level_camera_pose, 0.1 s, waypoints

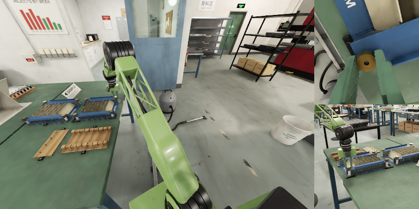R -411 575 880, 0 100 0, -100 0 -1, 25. Base. Camera 628, 0 60 80, 100 0 0
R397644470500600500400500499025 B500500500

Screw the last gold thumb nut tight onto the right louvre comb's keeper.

R397643470500600500402500519000
